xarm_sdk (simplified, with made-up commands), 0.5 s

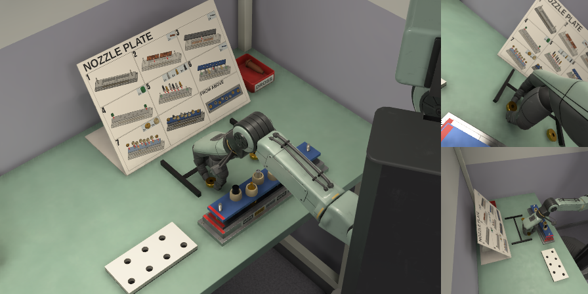R 337 476 22, 0 0 -100, 53 85 0, 10, tips 20 35 148, 21 76 150, 8 52 84, -13 49 74. Base. Camera -728 100 1235, 68 22 -70, 30 -96 -2
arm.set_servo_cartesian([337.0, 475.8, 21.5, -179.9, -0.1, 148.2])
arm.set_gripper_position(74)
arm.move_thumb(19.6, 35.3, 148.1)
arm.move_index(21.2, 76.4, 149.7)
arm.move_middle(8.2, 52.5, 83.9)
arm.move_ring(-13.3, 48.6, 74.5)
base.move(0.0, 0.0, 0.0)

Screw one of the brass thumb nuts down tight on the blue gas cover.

arm.set_servo_cartesian([336.8, 475.7, 56.3, -179.9, -0.1, 148.2])
arm.set_gripper_position(0)
arm.move_thumb(20.5, 45.1, 145.4)
arm.move_index(22.5, 66.6, 146.9)
arm.move_middle(8.2, 52.5, 77.3)
arm.move_ring(-13.3, 49.6, 69.8)
base.move(-0.1, 0.0, 0.0)
